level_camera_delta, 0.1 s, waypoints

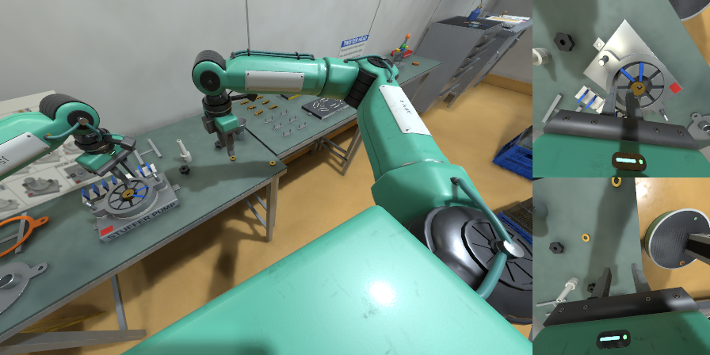R -119 358 418, 0 100 1, 60 0 -80, 38. L -410 412 343, 0 100 1, -34 1 -94, 18. Base. Camera 520, 0 77 64, 100 0 0

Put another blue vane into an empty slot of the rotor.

R500500500501499500500 L488507516501511501500 B499501500
